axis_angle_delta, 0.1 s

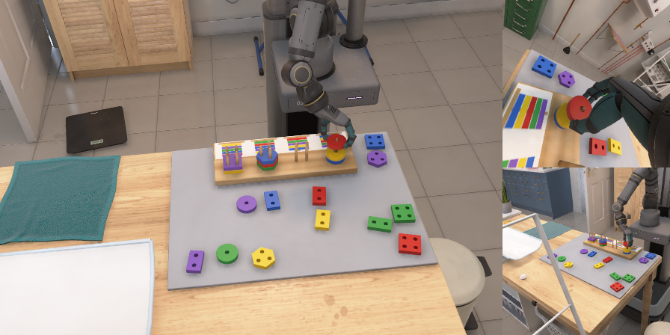R 382 16 848, 0 1 -100, 51 86 1, 46, tips 13 11 104, 18 70 105, 3 70 105. Base. Camera 1427 -249 1813, -71 3 -70, 9 99 -5

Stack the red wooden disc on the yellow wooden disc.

position: 0.0 0.0 -1.9; gripper: 3.1; thumb: 0.1 1.4 -0.2; index: 0.0 -0.9 -0.1; middle: 0.0 -0.5 -0.1
base: 0.0 0.0 0.0
